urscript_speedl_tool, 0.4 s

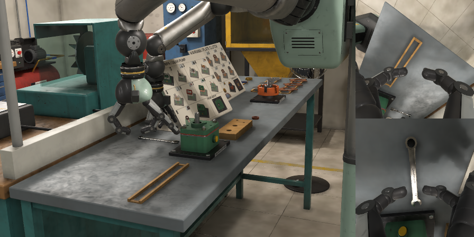R -93 468 1657, 0 100 2, 45 -2 89, 26, tips 0 -23 129, 23 99 132, 0 21 130, -23 102 129. L -119 332 1139, -1 100 0, -100 -1 -6, 24, tips 0 22 129, 23 -102 129, 0 -20 130, -23 -101 131. Base. Camera 511, -1 25 97, 100 4 0

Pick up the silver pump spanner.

speedl(in_tool([-0.002, 0.003, -0.001, 0.00, 0.00, 0.00]), a=5) # right
rq_move(203) # right
set_thumb([0.000, 0.000, 0.000]) # right
set_index([0.000, 0.000, 0.000]) # right
set_middle([0.000, 0.000, 0.000]) # right
set_ring([0.000, 0.000, 0.000]) # right
speedl(in_tool([-0.001, -0.001, 0.000, 0.00, 0.00, 0.00]), a=5) # left
rq_move(206) # left
set_thumb([0.000, 0.000, 0.000]) # left
set_index([0.000, 0.000, 0.000]) # left
set_middle([0.000, 0.000, 0.000]) # left
set_ring([0.000, 0.000, 0.000]) # left
set_base([0.000, 0.000, 0.000])
